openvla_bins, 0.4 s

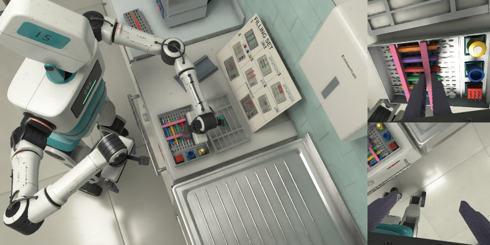R -199 159 1251, -3 35 93, -36 87 -34, 128. L 4 47 1615, -31 19 93, 31 95 -9, 11. Base. Camera 1576, 3 -35 -93

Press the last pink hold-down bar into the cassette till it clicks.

128 128 128 128 128 128 255 128 131 131 130 134 126 0 128 128 128
